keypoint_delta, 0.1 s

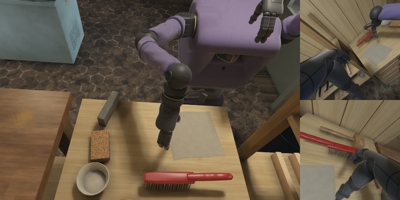R 112 578 307, 20 98 10, -46 18 -87, 83, tips 17 -11 104, 26 92 107, 7 92 107. L 384 361 590, 0 100 0, 2 0 100, 83, tips 17 11 104, 26 -92 107, 7 -92 107. Camera 694, 6 80 60, 100 -7 0

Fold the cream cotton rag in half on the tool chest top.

R534487492487510492474498497 L500500500500499500500499500
